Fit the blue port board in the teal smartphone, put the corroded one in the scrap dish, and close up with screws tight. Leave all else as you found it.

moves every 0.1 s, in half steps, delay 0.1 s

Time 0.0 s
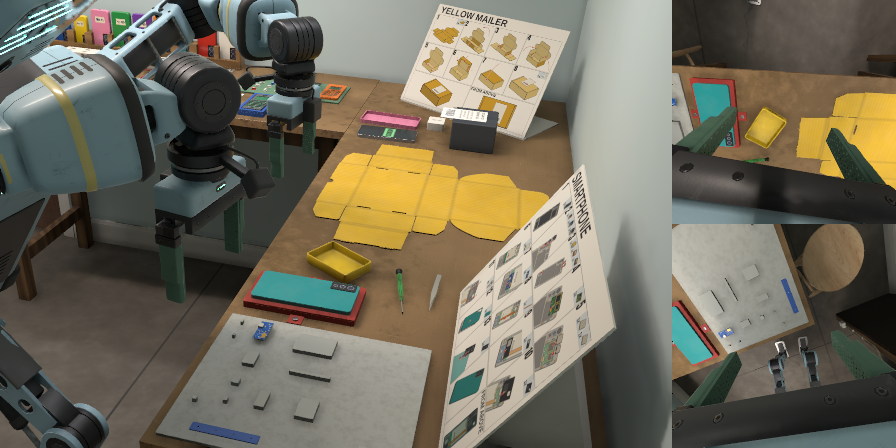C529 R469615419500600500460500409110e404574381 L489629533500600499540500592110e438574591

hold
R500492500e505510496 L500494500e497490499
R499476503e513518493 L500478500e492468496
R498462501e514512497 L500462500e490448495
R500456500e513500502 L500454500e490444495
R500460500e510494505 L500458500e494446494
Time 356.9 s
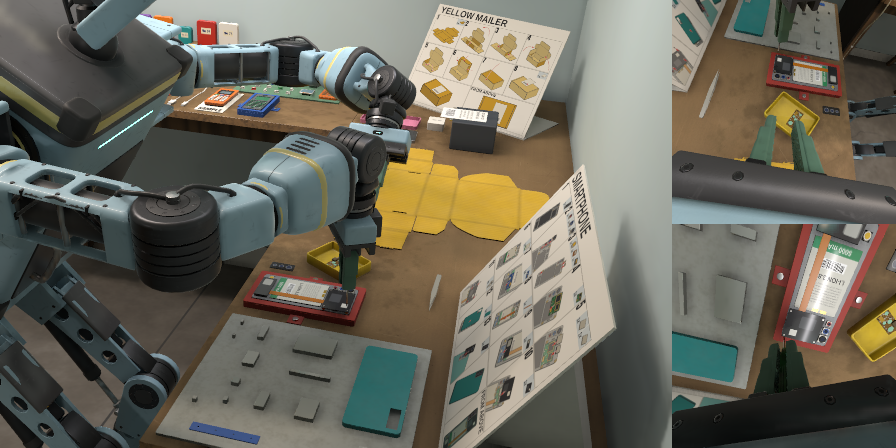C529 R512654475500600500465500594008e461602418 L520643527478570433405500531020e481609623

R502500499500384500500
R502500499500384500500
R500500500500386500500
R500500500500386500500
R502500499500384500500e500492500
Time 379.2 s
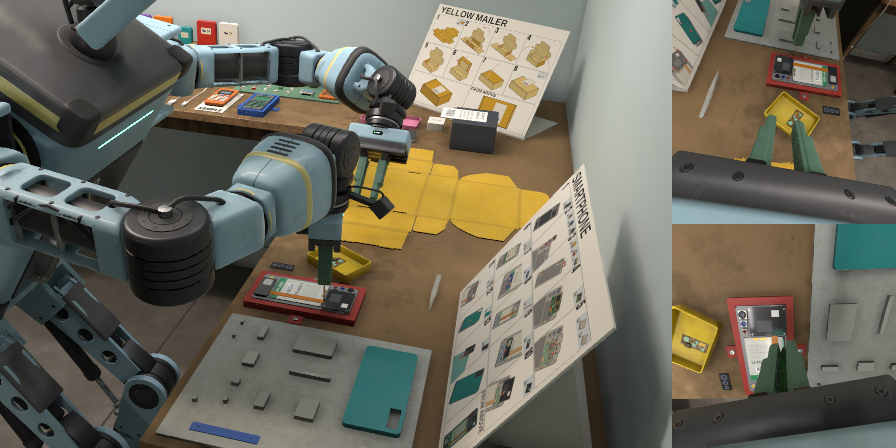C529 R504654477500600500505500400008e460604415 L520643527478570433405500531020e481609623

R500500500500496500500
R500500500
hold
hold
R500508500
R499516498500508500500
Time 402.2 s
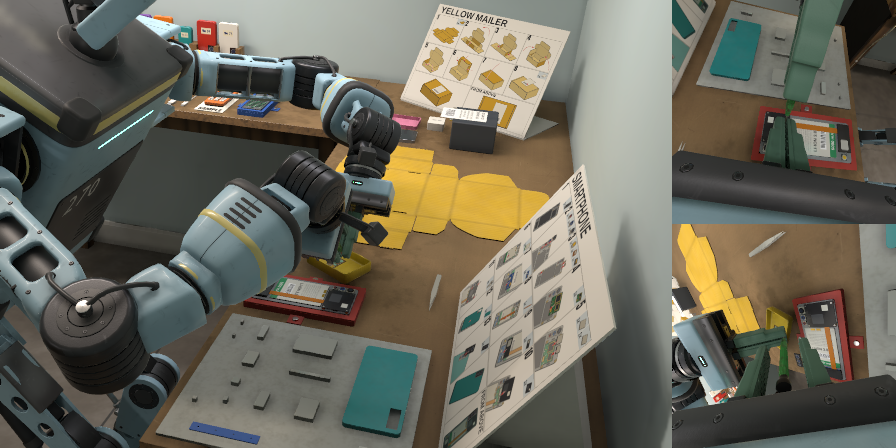C529 R508638478520575563477566428036e444620395 L510649487478571433405500532001e494611597

R487450456499502503500
R490454455499504504500
R499472454496512512540 L500502500503496503500
R509500454491524522540 L504504501508488510500
R519524453486536533540 L510506499514474523500
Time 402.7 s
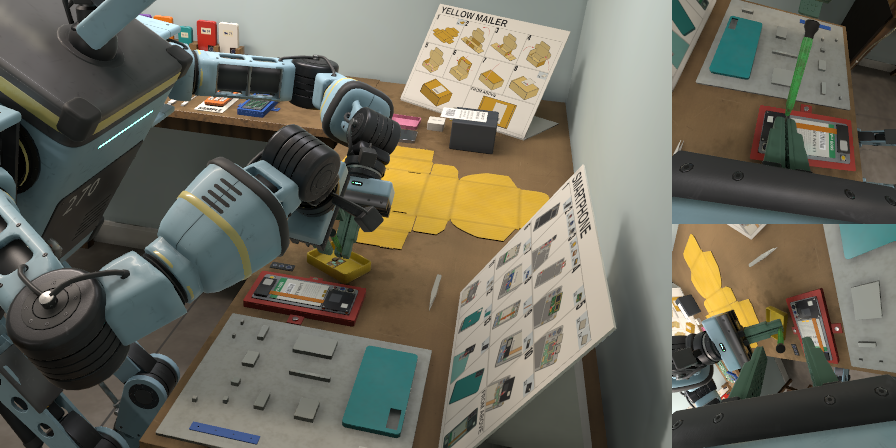C529 R506627466519578560467562429051e440613389 L510650487478571434404498529001e494611597

R529544450482548540539 L516510498523456534500
R532552446481558541500 L519512500532444542500e510466473
R534554446478562540500 L521512499534438543500e509460471
R532554446477562536500 L523512498532434542500e508460469
R533554448475562532500 L523512500532432542500
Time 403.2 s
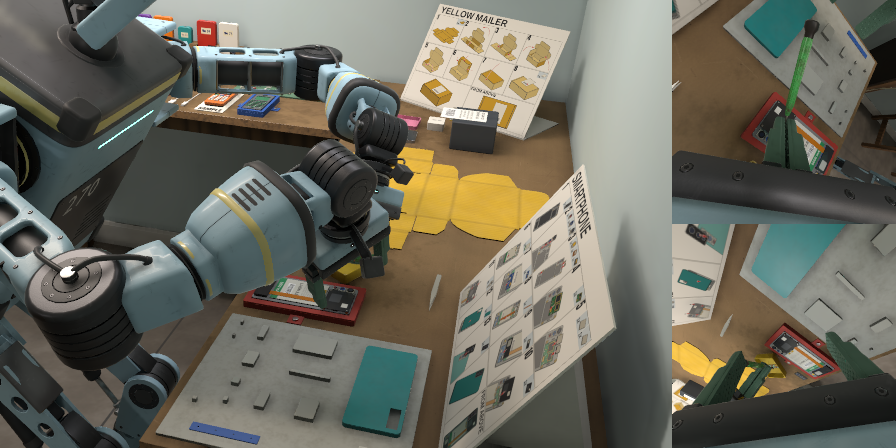C529 R514640452511592537418530451097e444609392 L515652487482581444409464478001e496604591

R534554448473564526500 L523512498531430540500
R534552448474566522500 L521512499532428535500
R532552446473566518500 L521512499531426534500
R531552449473564514500 L523512500530426530500
R523548462478550510500 L523512500529424528500
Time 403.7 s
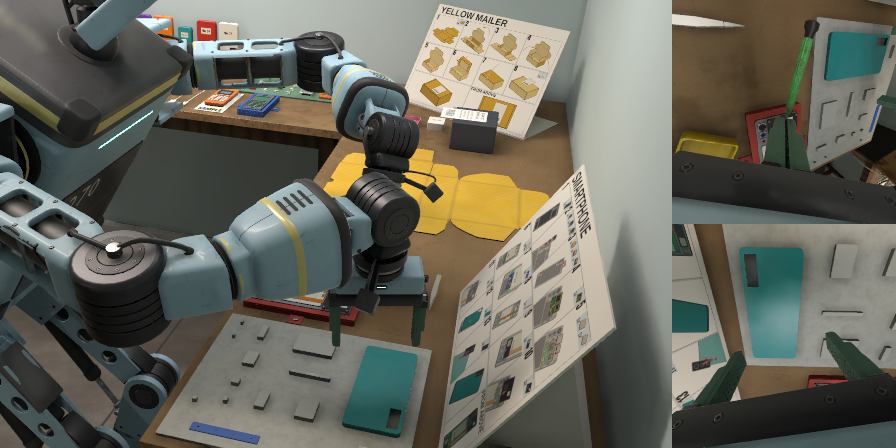C529 R522654437503600509400502506097e451607400 L521656487486590459461457419001e498596581

R512544481487526505500 L521512499528422526500
R504532494 L521512499525422523500
L522512501526422519500
R500502500 L523512500525420517500
L523512498524418515500e495480451
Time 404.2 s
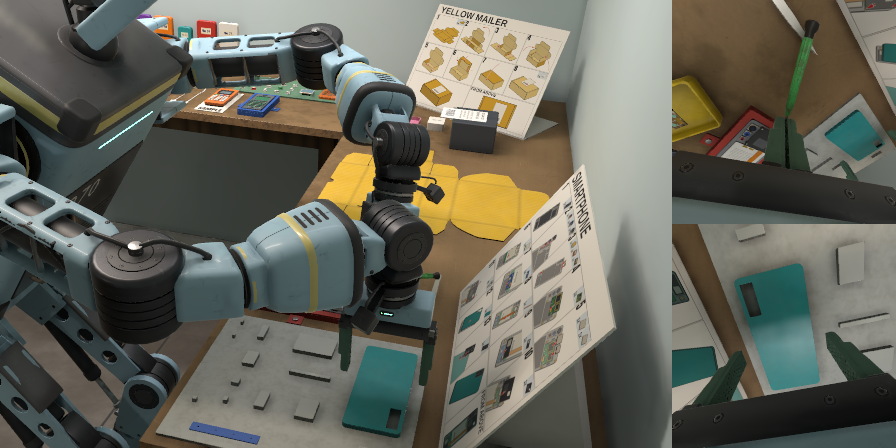C529 R525663433500600500403500524097e454610405 L527659487492596475536479409001e497590570

L523512498523418511500e490480448
L523510500522418509500
L522512501522416507500
L522510501520416503500
L519516500517428500500
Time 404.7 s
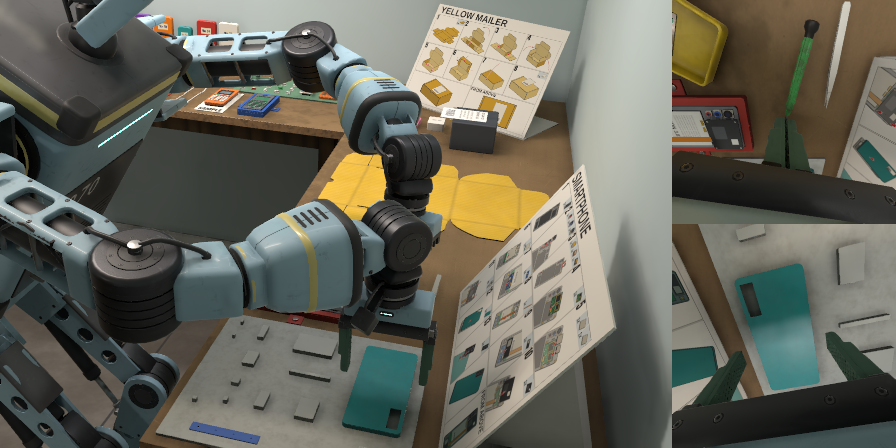C529 R525663433500600500403500523097e454609405 L533662487497600492592499461001e495587556

L515524501512444498500
L509534501508466497500
R500500500500502500500 L504538501504486499500
L502536499
R500500500 L500524500
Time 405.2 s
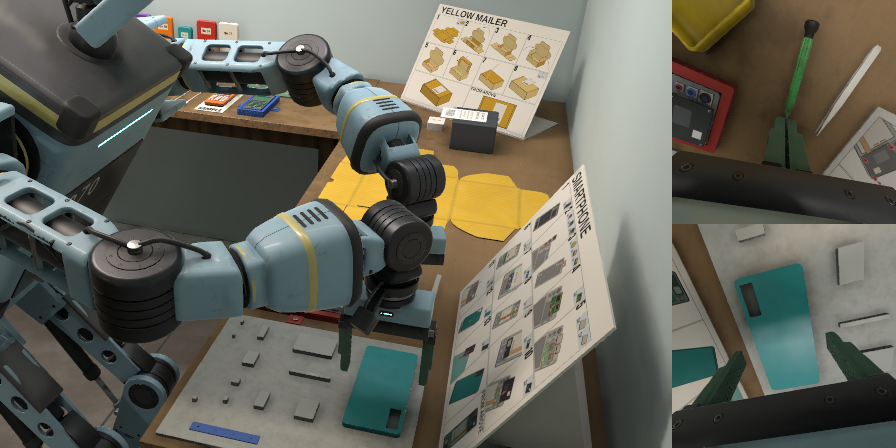C529 R525663433500600500403500524097e454609405 L536670487500600500600500496001e493591548

L500512500
hold
hold
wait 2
R500510500500500500490
R502518499
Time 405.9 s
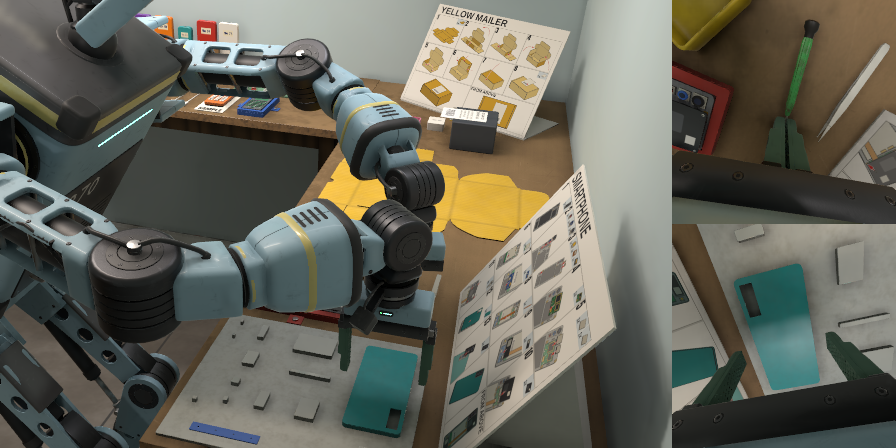C529 R525663433500600500403500524097e454609405 L536672487500600500600500496001e493592547

R502526499
R500528500
R500520500
R500512500
hold
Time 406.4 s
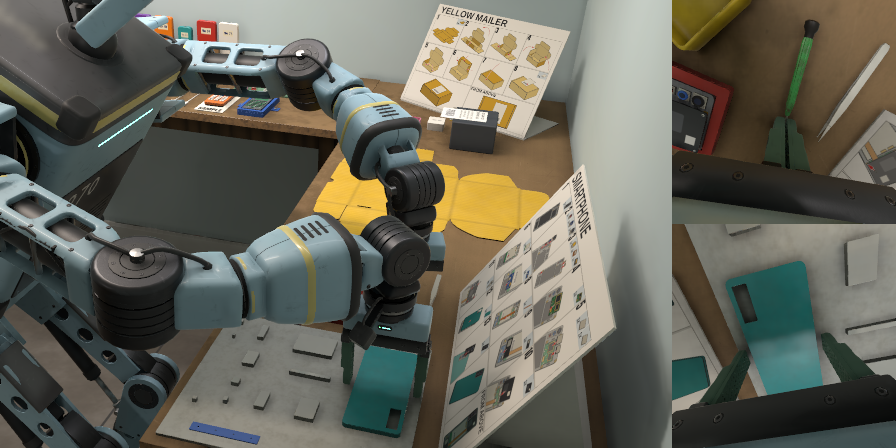C529 R525668433500600500403500524087e453612405 L536672487500600500600500496001e493592547

hold
R502500499500500500460
R502500499500500500460
R500500500500500500460
R500500500500500500460
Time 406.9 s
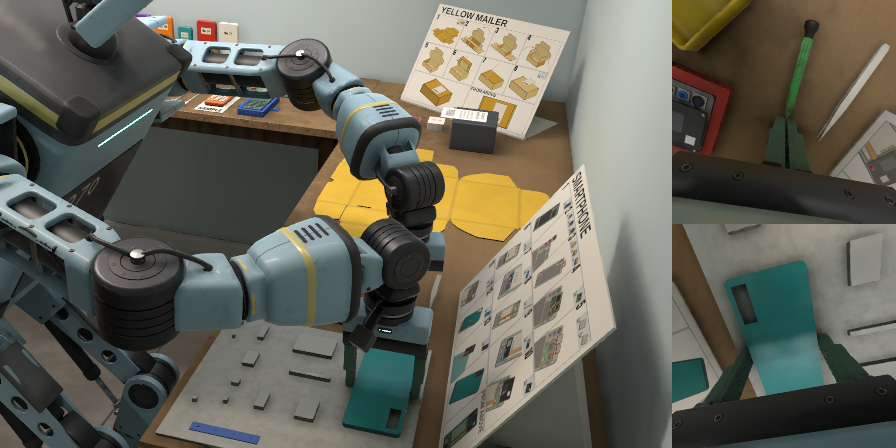C529 R525669433500600500403500524077e453613405 L536672487500600500600500496001e493592547

R500500500500500500490
R500500500500500500490
R500500500500500500490
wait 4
R502488499 L500502500500500500515
R501474502500498500500 L500498500
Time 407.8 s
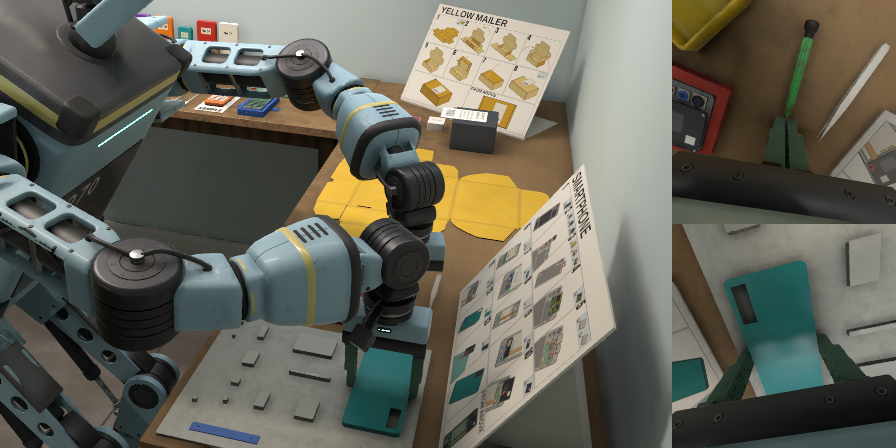C529 R524669433500600500403500524077e453612405 L536672487500600500600500496001e493592547

R493462515500486500500 L498482501
R480458535500472500500 L496464506
R465470563500448500500 L487450530
R451488589501426502500 L475446560
R445494602501416502500 L466448589
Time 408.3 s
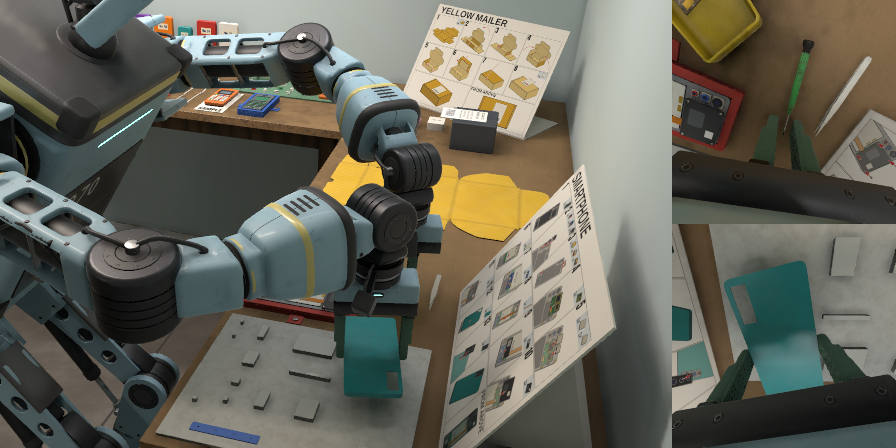C529 R519660443501600500400501494077e453609404 L534663491501600500600499496016e494587552

R444496605500414500500 L458452604
R444496605500414500500e518494526 L455452607e482434612
R443498603500416500500 L453452606
R443496603500414500500 L453454608e472468618
R446498600501418502500 L455454607e471496627
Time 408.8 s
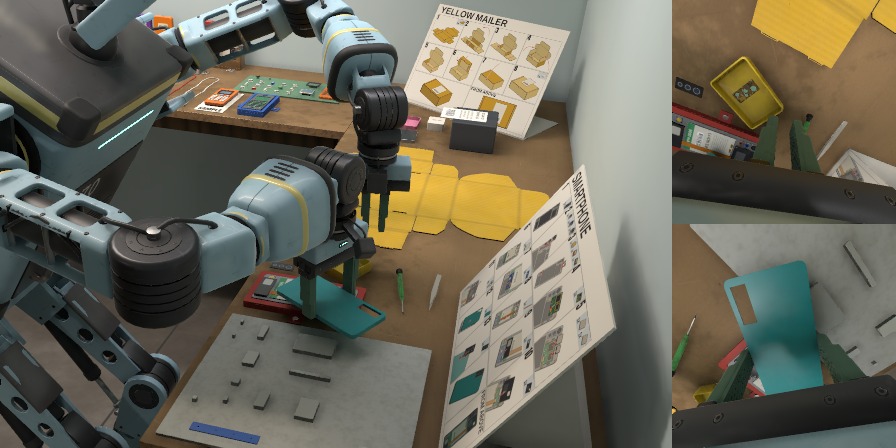C529 R504659472501600500436501423077e457608410 L523650519501600500600499496016e491569581

R458508579501436502500 L457456606e466512625
R470518553500456500500 L461458599e463522613
R486522526500478500500 L470468572e469520581
R496520508 L480480545
R499514498 L491492522
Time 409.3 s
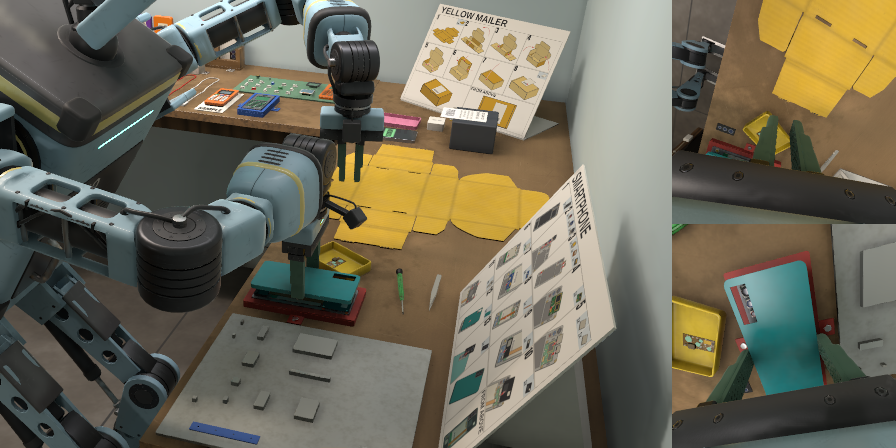C529 R496663488500600500476500403077e461610419 L513640543501600499600499496016e482571612

R501504497500500500500
hold
hold
R500502500
R500506500
R500510500
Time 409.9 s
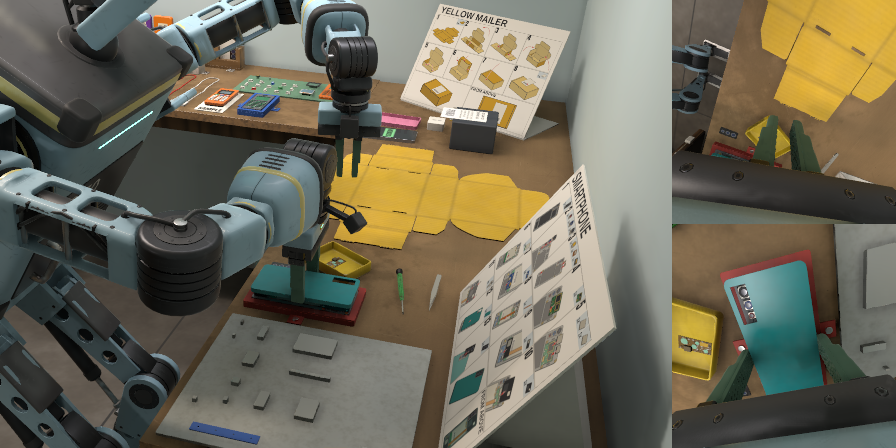C529 R496664487500600500476500403077e461611419 L513639545500600500600500496016e481571615

R500512500
R500512500
R501510502
R501508502
R500506500
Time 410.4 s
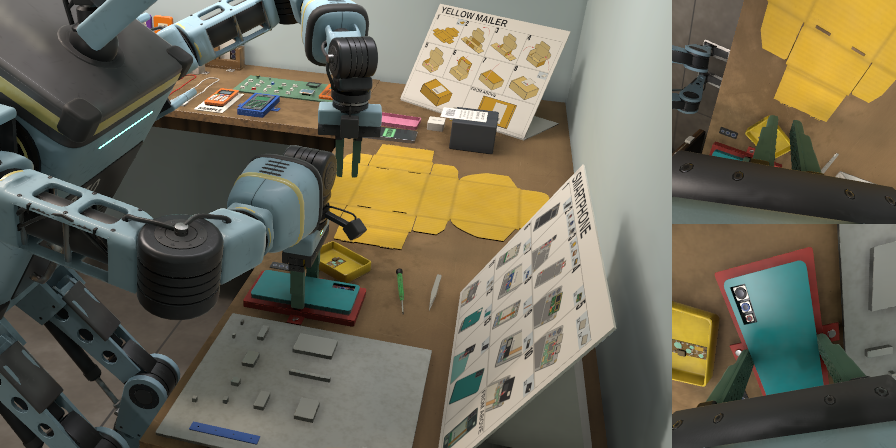C529 R496667487500600500476500403077e461612419 L513639545500600500600500496016e481571615

hold
R500504500500500500511
hold
hold
hold
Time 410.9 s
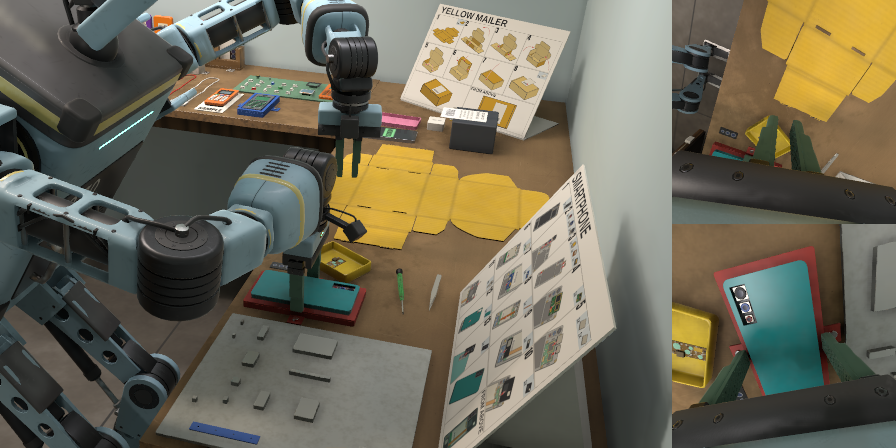C529 R496667488499600500476500403088e461613419 L513639545500600500600500496016e481571615

R500498500
R502488499
R504480499
R502484499
hold
hold
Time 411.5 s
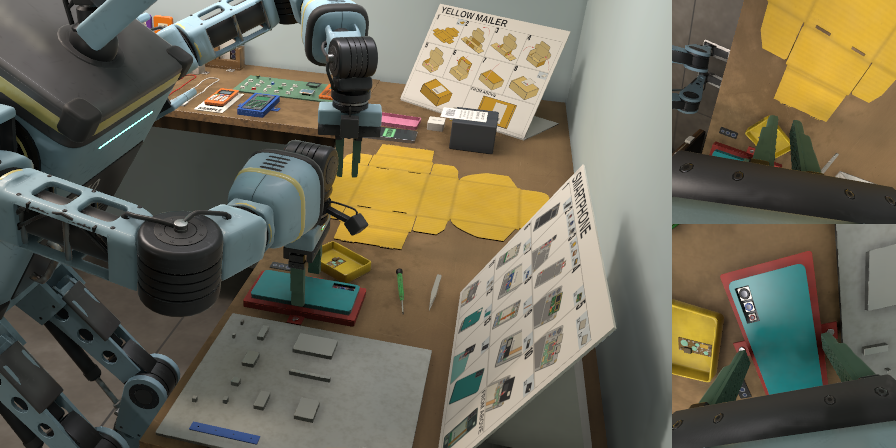C529 R496664487500600501476500403088e461611419 L513639545500600500600500496016e481571615

R500500500500500500460
R500500500500500500460
R500500500500500500460
R500500500500500500470
hold
hold
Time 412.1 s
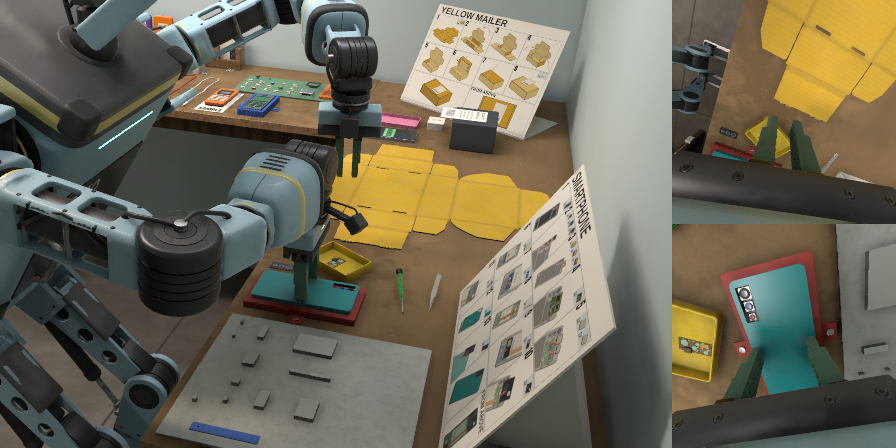C529 R496664487500600501476500403045e461611419 L513639545500600500600500496016e481571615

hold
R500502500
R500506500
R500508500
R500508500
hold
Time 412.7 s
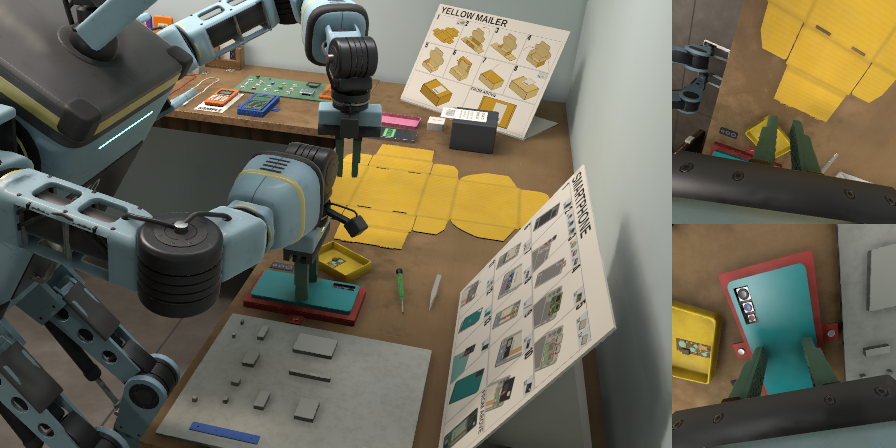C529 R496665487500600501476500403044e461612419 L513639545500600500600500496016e481571615

hold
R500506500
R500510500
R500516500
R500522500
R500530500
R500534500
R500528500
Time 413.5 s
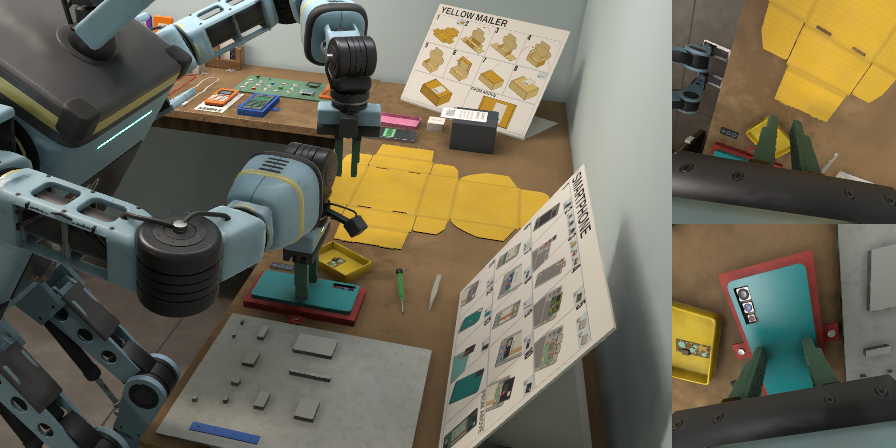C529 R496666487500600500476500403044e461612420 L512639545501600500600499496016e481571615

R500518500
R500512500
R500506500
R500504500
hold
hold
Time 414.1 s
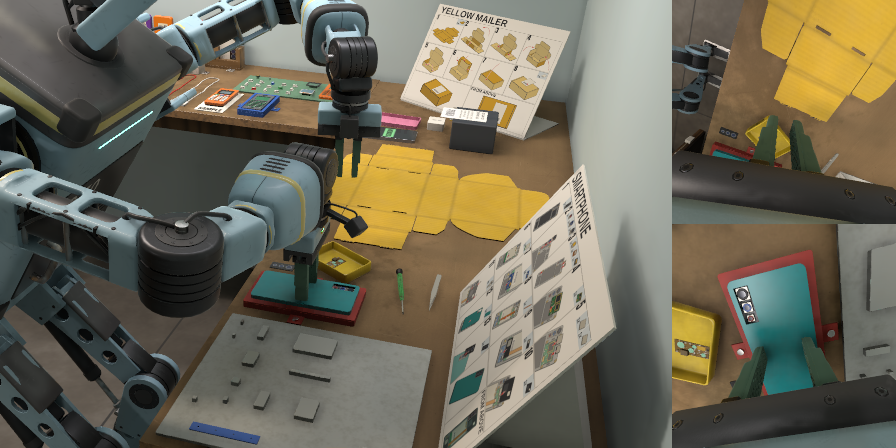C529 R496666487500600500476500403044e462612420 L513639545500600500600500496016e481571615

R500488500 L499502498500514500521
R498472494 L496504495500530500500
R493458468 L490508489500552500500
R487454439 L484512484501572497500
R483456415 L483514481501584497500e509508490
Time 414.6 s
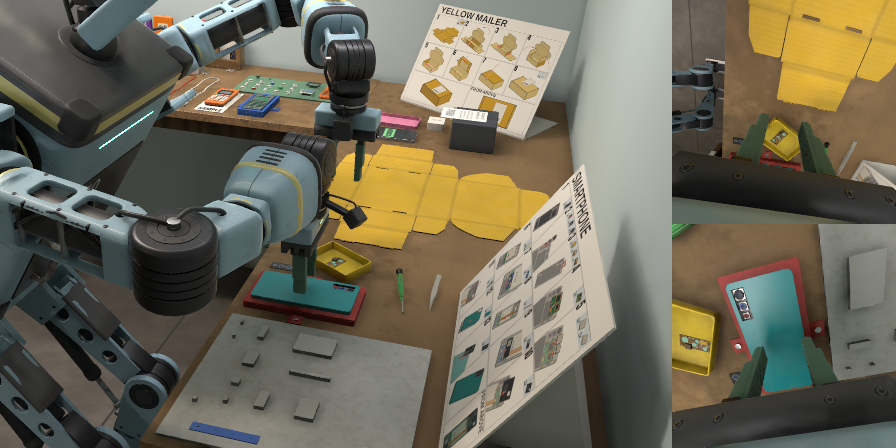C529 R495659483500600501476500403044e461609417 L511640543500600500594500467037e481572614

R479460399 L482514479500590500500e511508488
R480462395 L482512479500590500500e511508488
R478464395 L483514481499590498500e509510490
R478462395 L483514481499590498500e509512490
R478462395 L483514481501590497500e511510488
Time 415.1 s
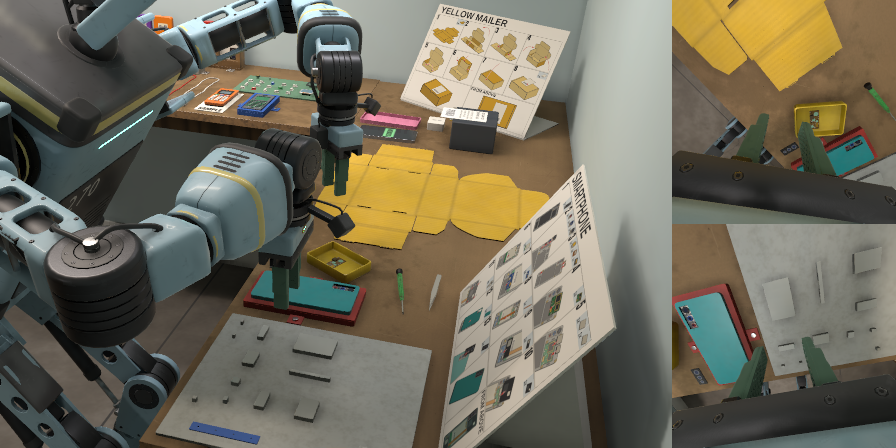C529 R489648455500600501476501403044e447604395 L506644538500600500538500407037e484575611

R479464399 L483514481501592497500
R483468409 L483514481500592500500
R487478433 L483516481500590500500
R492484458 L483514481499590498500e509508484
R497494480 L483514481499590498500e509508484
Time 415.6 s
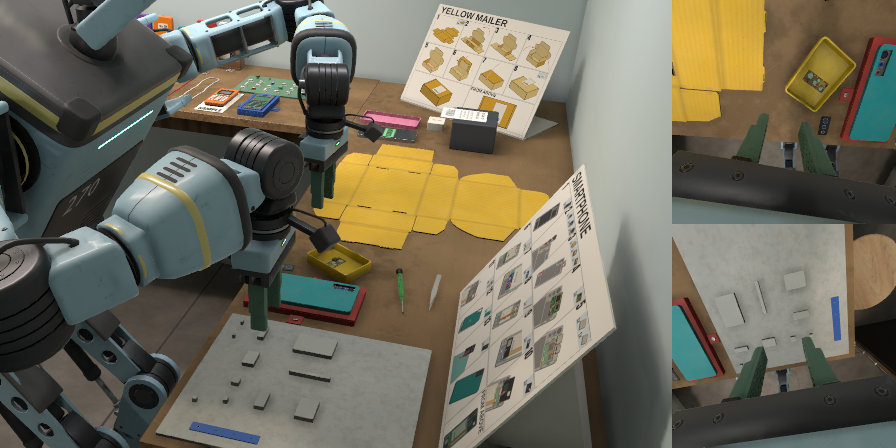C529 R484640432500600501476501403044e430600381 L501648532500600500454500411037e487579608

L483512481500590500500e510510486
R500500500 L483514483500590500500e509508484
L483514481499590498500
L481514481499590498500
L483514481502592499500
